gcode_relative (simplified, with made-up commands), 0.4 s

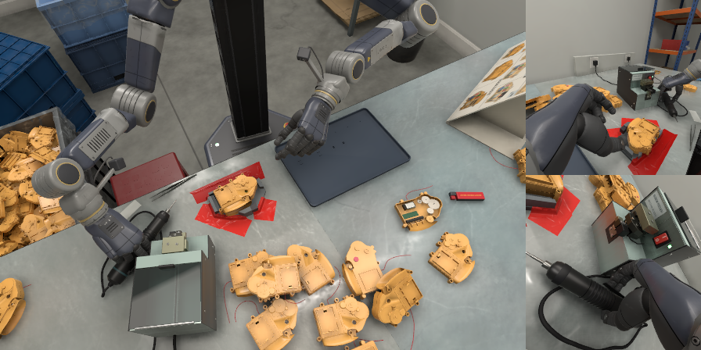R 573 -419 26, 9 -9 -99, 77 64 1, 38, tips 13 20 125, 24 73 125, 7 73 125, -10 43 56, -22 42 51. L 478 -45 141, 5 -75 -67, -91 24 -34, 25, tips 15 -18 125, 15 -75 125, 6 -43 74, -10 -41 67, -21 -39 60. Base. Camera 883 -178 738, -50 11 -86, 28 96 -4

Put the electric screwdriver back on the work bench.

T1 G91 G1 X-0.9 Y-12.1 Z-0.1 A0.0 B0.0 C0.0 S22.3
T2 G91 G1 X-0.1 Y0.3 Z0.1 A0.0 B0.0 C0.0 S25.7
